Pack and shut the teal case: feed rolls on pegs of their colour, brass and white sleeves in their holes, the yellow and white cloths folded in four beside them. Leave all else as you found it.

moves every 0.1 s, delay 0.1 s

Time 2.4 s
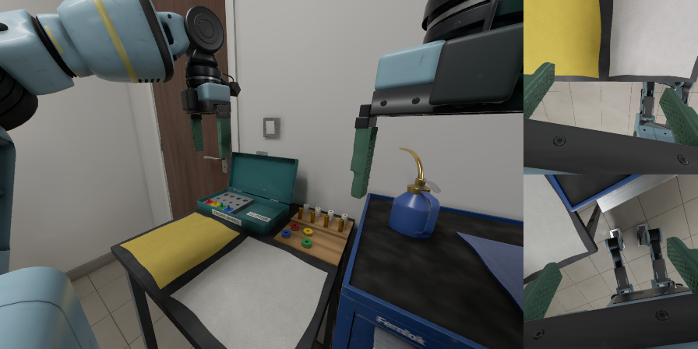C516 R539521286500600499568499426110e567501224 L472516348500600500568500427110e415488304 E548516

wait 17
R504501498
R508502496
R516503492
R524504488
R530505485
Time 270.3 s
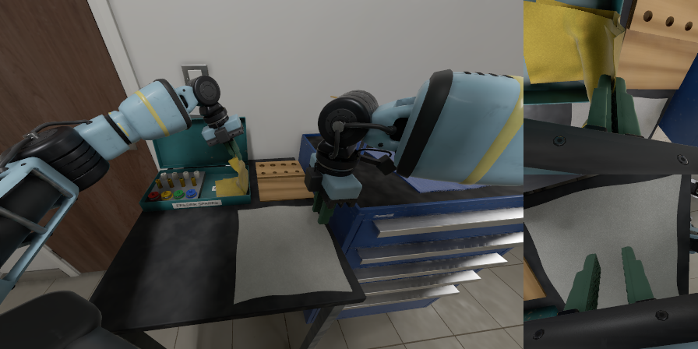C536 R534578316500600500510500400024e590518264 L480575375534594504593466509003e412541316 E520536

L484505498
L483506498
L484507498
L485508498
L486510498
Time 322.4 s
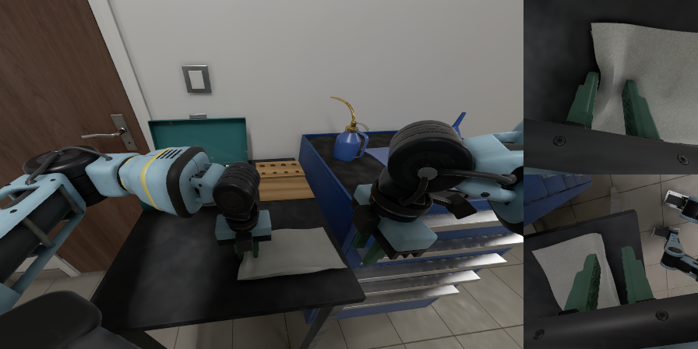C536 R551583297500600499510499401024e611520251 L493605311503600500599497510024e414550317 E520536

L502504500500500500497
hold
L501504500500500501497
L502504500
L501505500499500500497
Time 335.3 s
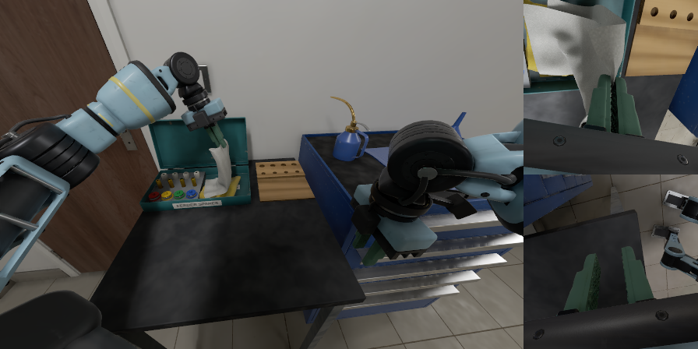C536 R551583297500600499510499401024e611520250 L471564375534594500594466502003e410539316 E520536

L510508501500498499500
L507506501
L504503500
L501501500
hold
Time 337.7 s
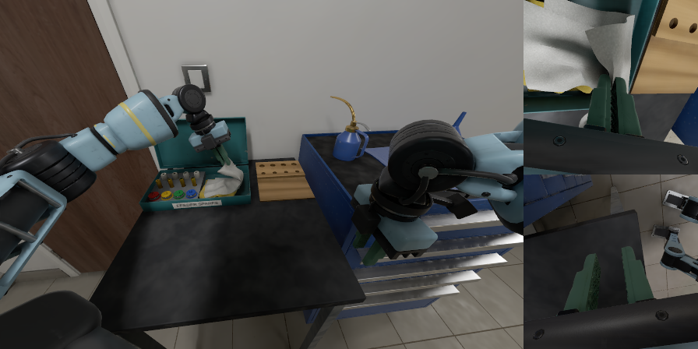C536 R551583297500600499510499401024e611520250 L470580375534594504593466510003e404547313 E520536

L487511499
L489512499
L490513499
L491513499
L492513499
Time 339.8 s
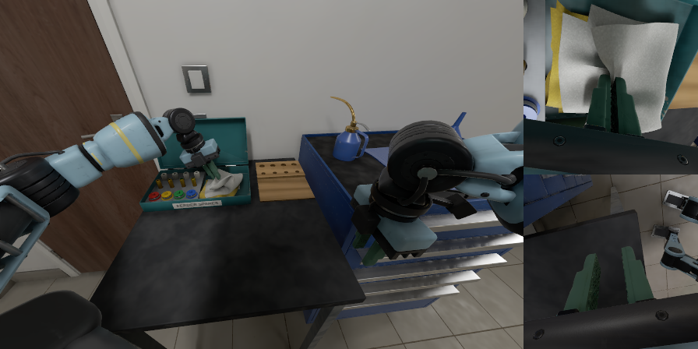C536 R551583297500600499510499401024e611520250 L462592374534594504593465510003e397553310 E520536

L505482500
L506482500
L508482500500500501500
L510483500
L512484501500500501500
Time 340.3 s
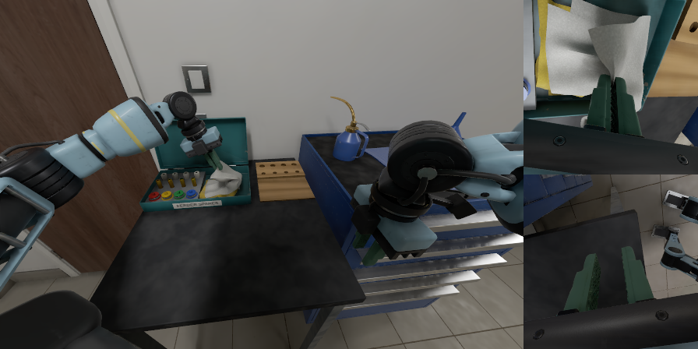C536 R551583297500600499510499401024e611520250 L466582374533594504594466510003e401548312 E520536

L513486502500500501500
L513486502500500501500
L514487501500500501500
L515489501500500501500
L517492502500500502500e516490505
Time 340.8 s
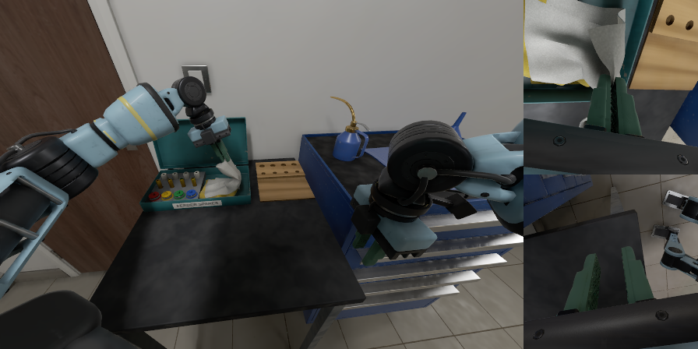C536 R551583297501600499510499401024e611520250 L474574374532595503594468510003e409544315 E520536

L518496502500500502500
L519499502500500502500
L519502502500500502500
L519503502500500502500
L519505502500500502500
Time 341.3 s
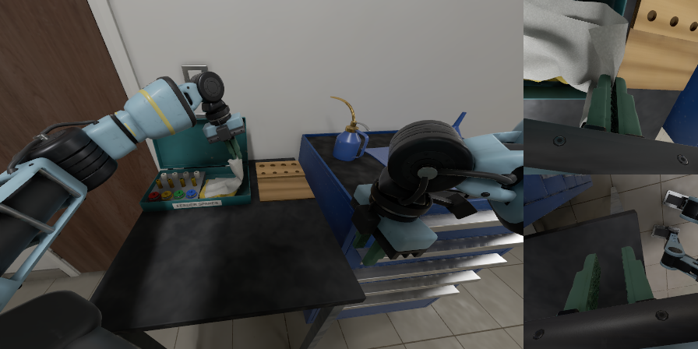C536 R551583297501600499510499401024e611520250 L483574375528596503595472510003e417542318 E520536

L518506502500500503500
L517508502500500503500
L516510502500500502500
L515512501500500502500
L514512501500500503500
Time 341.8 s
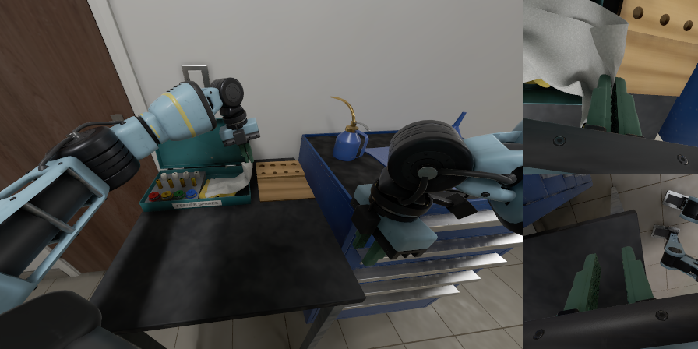C536 R551583297501600499510499401024e611520250 L493579376523597502597477510003e428543320 E520536

L514513502500500503500
L514513502500500503500
L513512501
L511510501500500502500
L508507501
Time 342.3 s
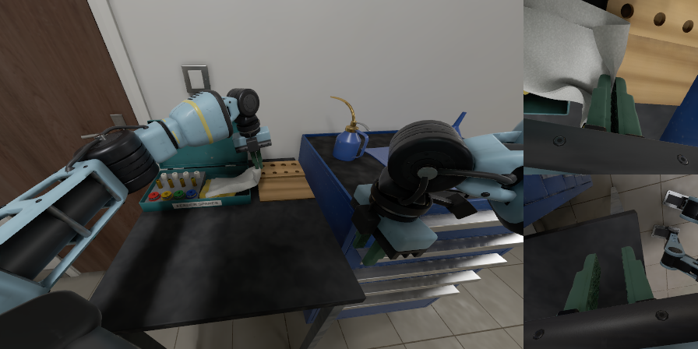C536 R551583297501600499510499401024e611520250 L500585377518598502598481510003e437544320 E520536

L505504500
hold
hold
L500500500
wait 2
L499499500
L497498500
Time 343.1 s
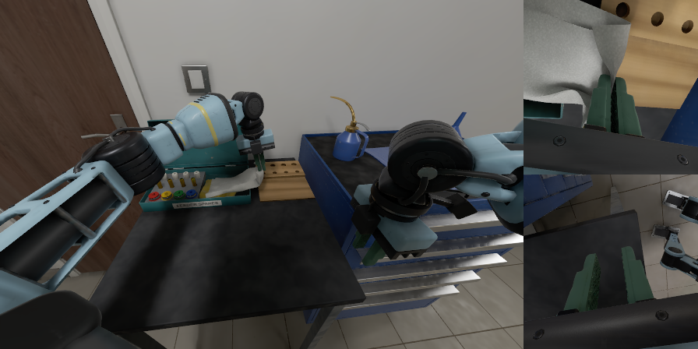C536 R551583297500600499510499401024e611520250 L501586377518598502598482510003e439545320 E520536

L494496500500500499500
L492495499500500498500
L489494499500500497500
L488493499500500497500
L488493499500499497500e483496499
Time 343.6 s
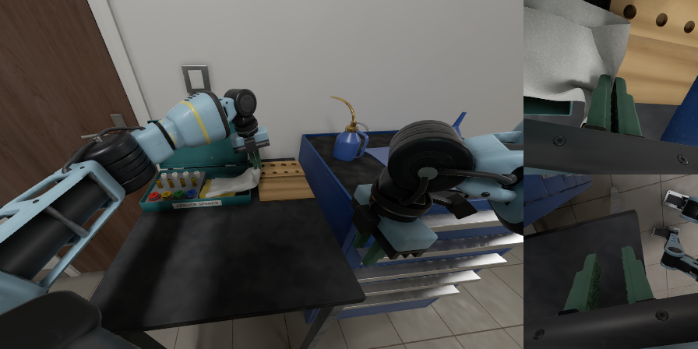C536 R551583297500600499510499401024e611520250 L496583377522598502597478510003e432545320 E520536

L488493499500500497500
L487494498500500497500
L487495498500500497500
L486496499500500497500
L486497499500500497500
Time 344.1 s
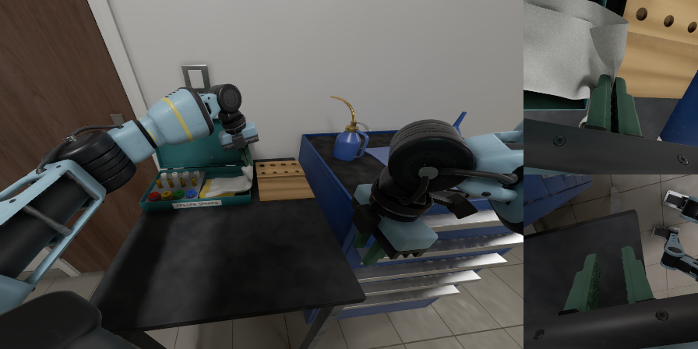C536 R551583297500600499510499401024e611520250 L490580376527596503596473510003e425544319 E520536

L487498499500500497500
L486498499500500497500
L486499498500500497500
L486501498500500498500
L486502498500500498500
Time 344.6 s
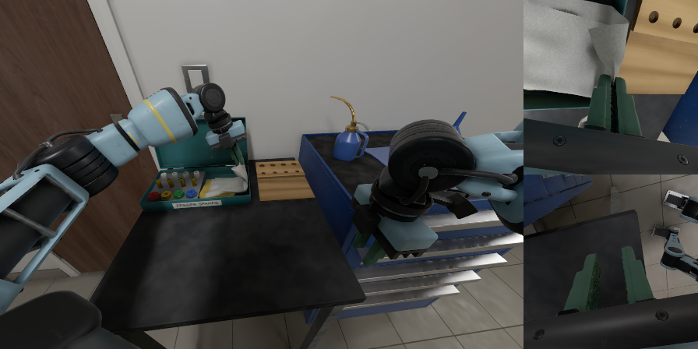C536 R551583297500600499510499401024e611520250 L482579375532595503594468510003e416545317 E520536

L486502499
L487502499500500499500
L489502499
L493502499
L495502500
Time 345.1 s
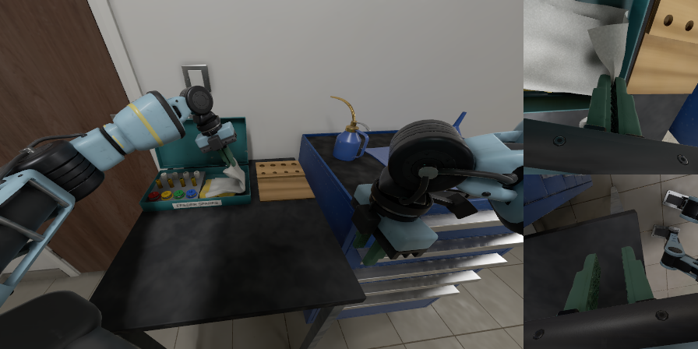C536 R551583297500600499510499401024e611520250 L476580375534594503594466510003e409547315 E520536

L498501500
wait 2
L499501500
L497502500
L495504499
L493505498
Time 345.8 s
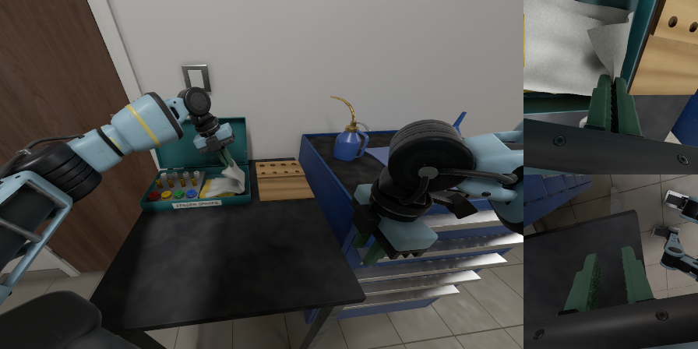C536 R551583297500600499510499401024e611520250 L474581375533594503594466510003e408548315 E520536

L490506498500500499500
L488507499
L489508499
L489508498
L490508498
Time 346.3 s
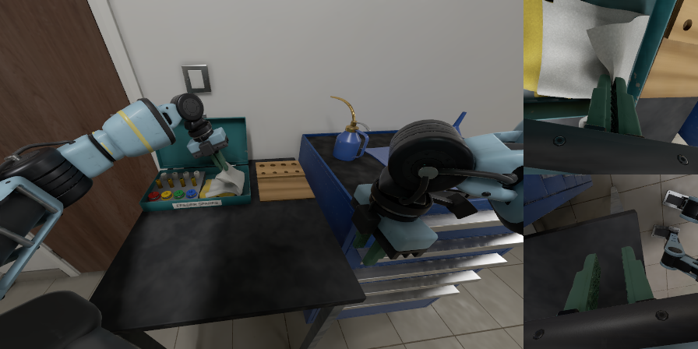C536 R551583297500600499510499401024e611520250 L469585374534594503593466510003e402550312 E520536

L490509499e491501495
L491511499e492501496
L492511499
L493513499
L494511500
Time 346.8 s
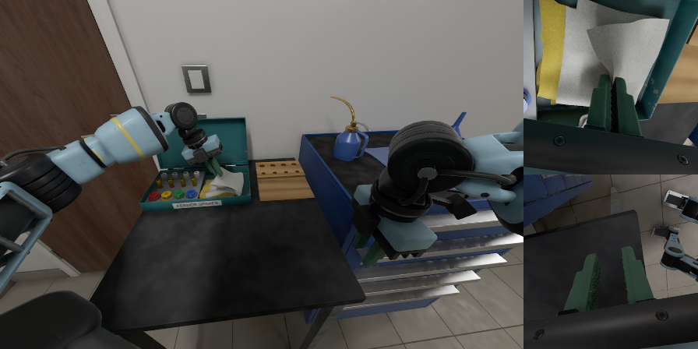C536 R551583297500600499510499401024e611520250 L464590373534594503593466510003e398551311 E520536

L495511500
L496510500
L498507500
L499504500
L500502500
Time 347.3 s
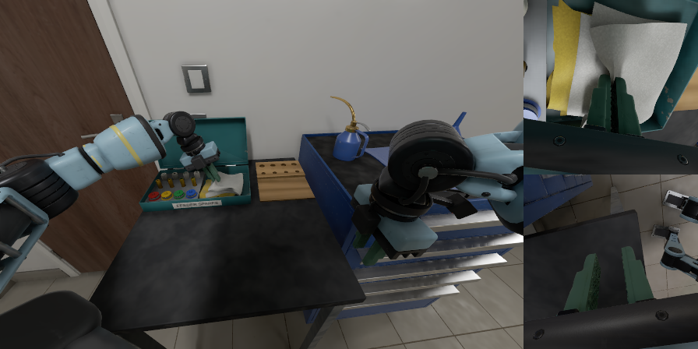C536 R551583297500600499510499401024e611520250 L462596373534594503593466510003e397554310 E520536

hold
hold
L500500500500500500523
hold
hold
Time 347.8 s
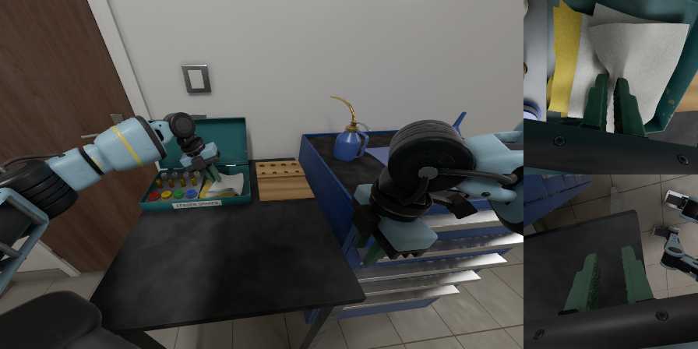C536 R551583297500600499510499401024e611520250 L462596373534594503593466510023e397554310 E520536

hold
hold
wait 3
L498500499
L495500499
L491499499
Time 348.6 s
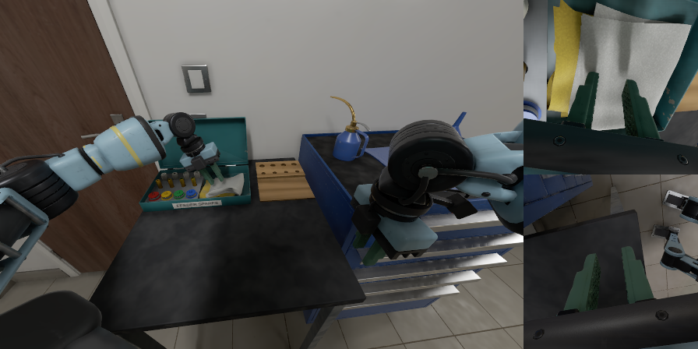C536 R551583297500600499510499401024e611520250 L461596373534594503593466510026e396554309 E520536

L487497498
L486493498
L488487498
L492483498
L494481499
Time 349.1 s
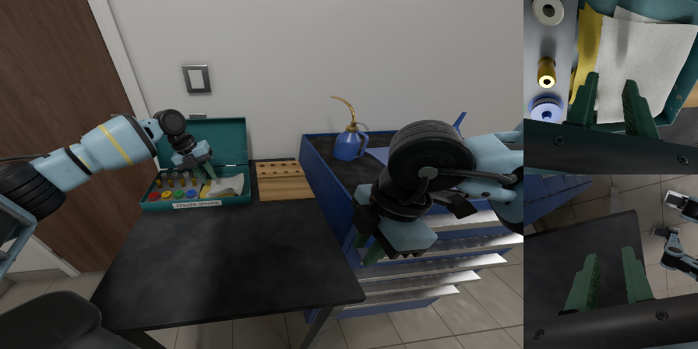C536 R551583297500600499510499401024e611520250 L456593372534594503593465510026e393553307 E520536

L496480498
L497480496
L498481493
L500482490e494490496
L500483489
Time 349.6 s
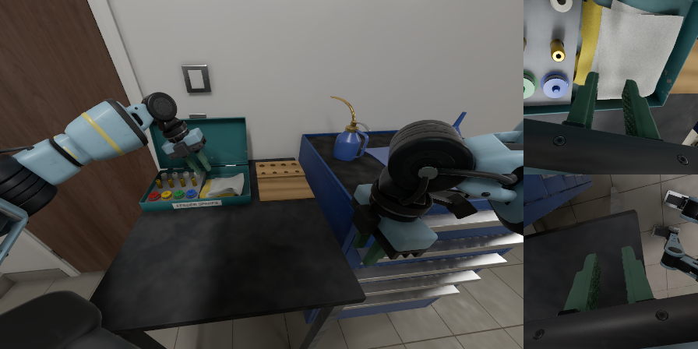C536 R551583297500600499510499401024e611520250 L453582369534594503593465510026e390548306 E520536

L500483489
L501485490500500500500
L501487491
L500491493
L500495496
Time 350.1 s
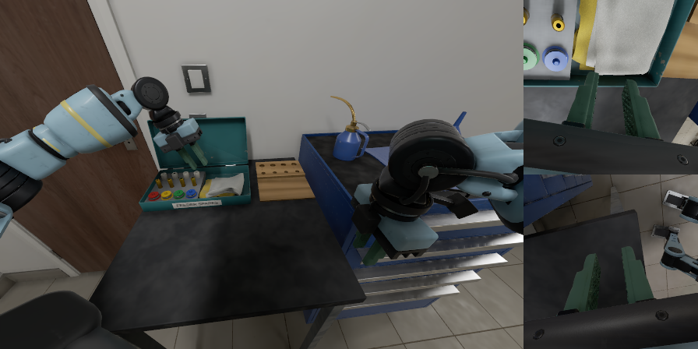C536 R551583297500600499510499401024e611520250 L453573364534594504593466510026e388545304 E520536

L500498499
hold
L500500500
hold
L500500500500500500540
L499497502501500501540
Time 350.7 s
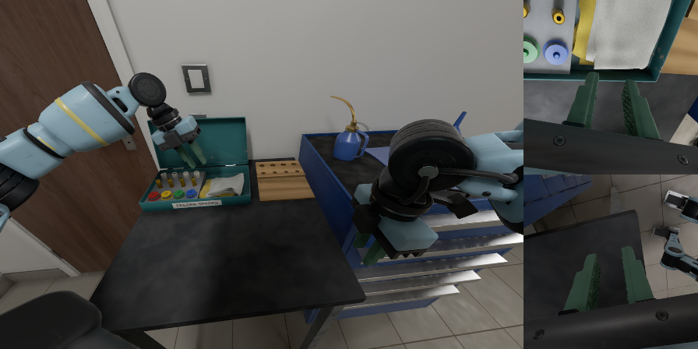C536 R551583297500600499510499401024e611520250 L453572363534594504593465510026e388545304 E520536

L498493504502500502540
L497485507504500504540
L495478510505499506500
L494472513507499508500
L494470516508499509500
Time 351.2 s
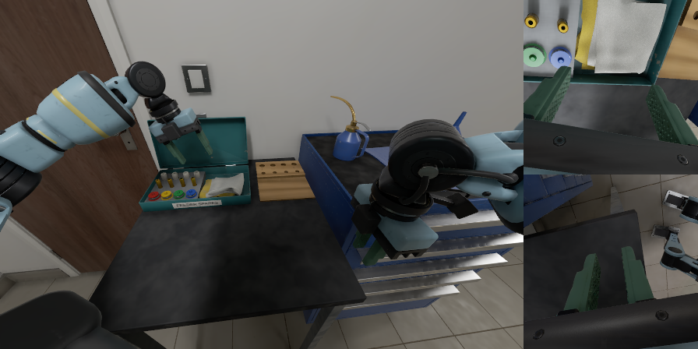C536 R551583297500600499510499401024e611520250 L452566366529595509595470509084e390542306 E520536

L494470519508499509500
L493472522508499509500
L493475526508499509500
L493479530508499508500e519482506
L493484533509498507500
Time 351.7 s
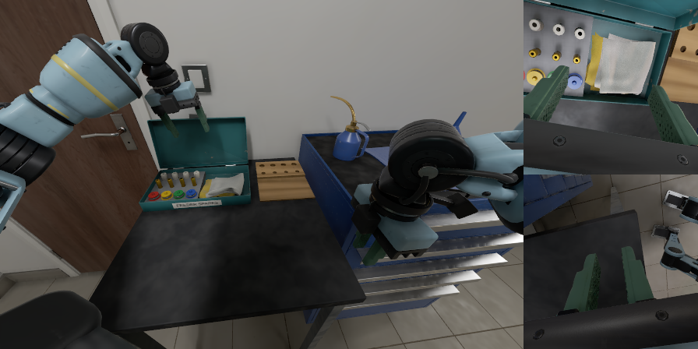C536 R551583297501600499510499401024e611520250 L448551377513597523599485507084e400533310 E520536

L494487536509498506500
L494492537507498506500
L495491537507498506500
L495493533507499505500
L496494529507499504500
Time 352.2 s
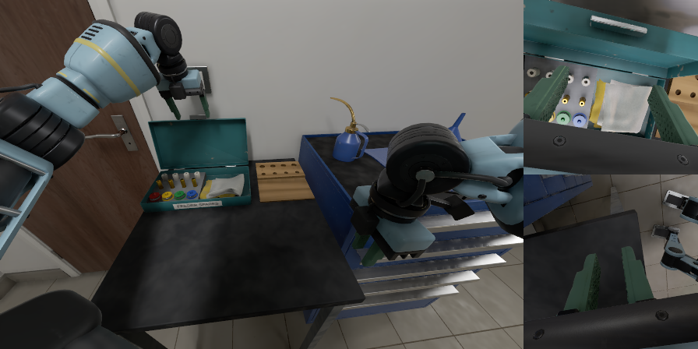C536 R551584297501600499510499401024e611521251 L445545396501594535599496509084e413528314 E520536

L497496521505499503500
L498497512503499502500
L499499506
hold
hold
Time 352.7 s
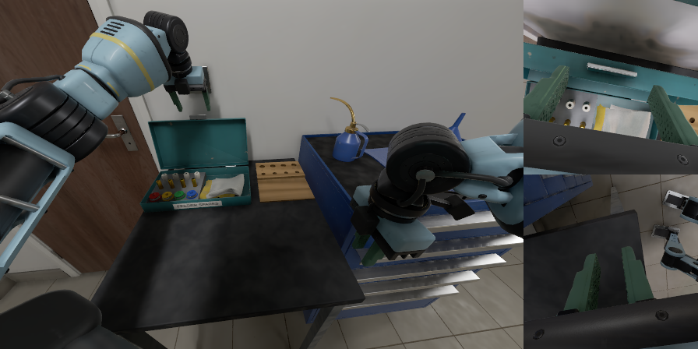C536 R551584297500600499510499401024e611521251 L443543405496591542599500510084e422525316 E520536

hold
L500501501
L500503502
L500506503
L500509505
L500511506
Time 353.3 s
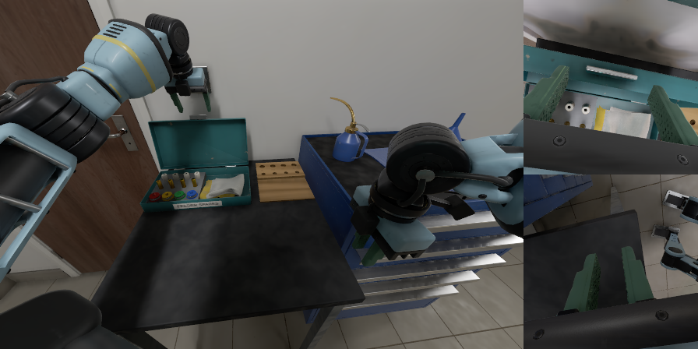C536 R551584297500600499510499401024e611521251 L443545406496591542599500511084e423526316 E520536

L500511506
L499510506
L500510505
L500507504
L500504503
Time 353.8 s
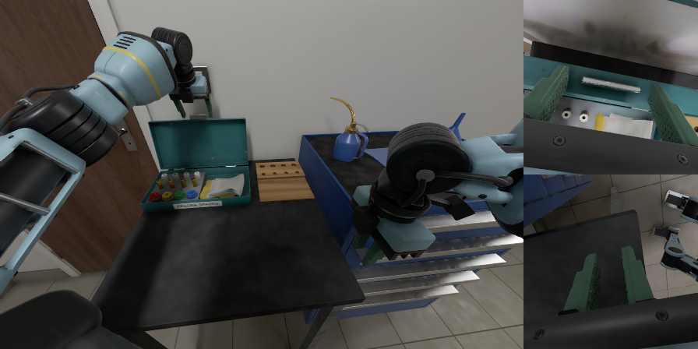C536 R551584297500600499510499401024e611521251 L443550409496591542599500510084e424528317 E520536

hold
hold
hold
L500500500500500500497
hold
hold
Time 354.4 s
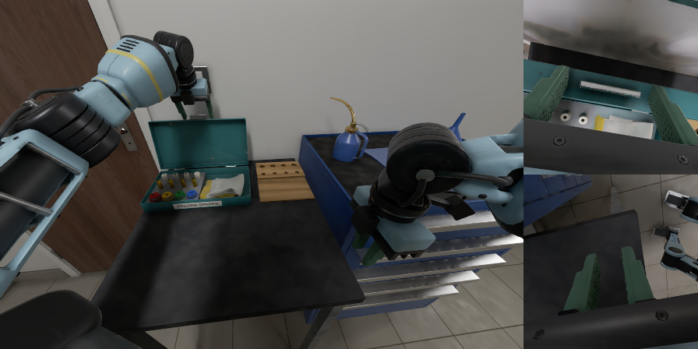C536 R551584297500600499510499401024e611521251 L443551410496591542599500511081e425528317 E520536

L500500500500500500497
hold
L500500500500500500497
hold
L500500500500500500497
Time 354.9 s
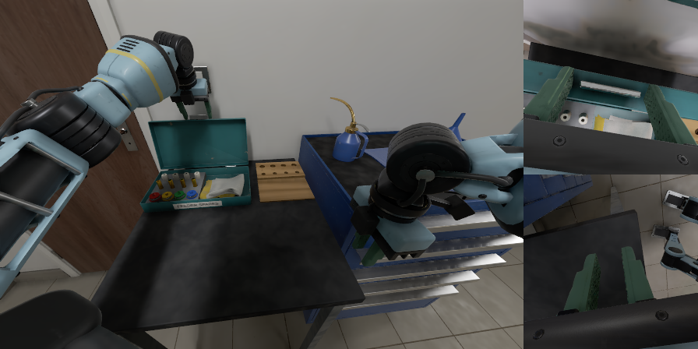C536 R551584297500600499510499401024e611521251 L443551410496591542599500511075e425528317 E520536

hold
L500500500500500500497
hold
L500500500500500500497
hold
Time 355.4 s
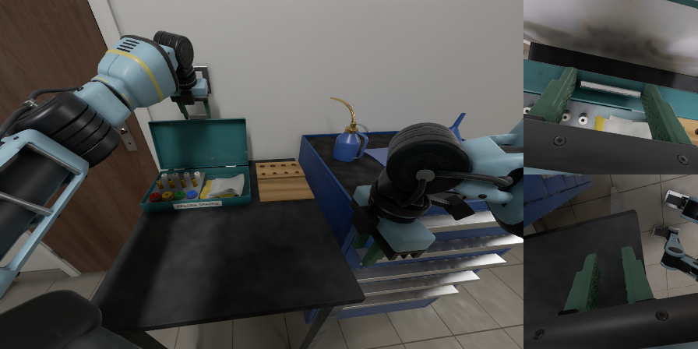C536 R551584297500600499510499401024e611521251 L443551410496591542599500511066e425528317 E520536

L500500500500500500497
hold
L500500500500500500497
hold
L500500500500500500497
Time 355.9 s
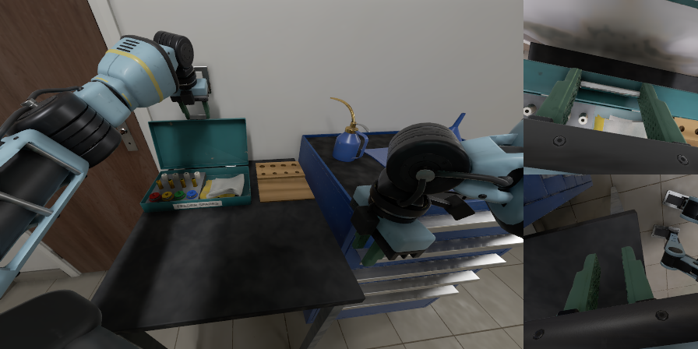C536 R551584297500600499510499401024e611521251 L443551410496591542599500510060e425528317 E520536

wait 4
L500499498
L500499495501500500500
L500497491502500500500
L500497487502500500500
L501497484502500500500e475501494
L501497482502500500500
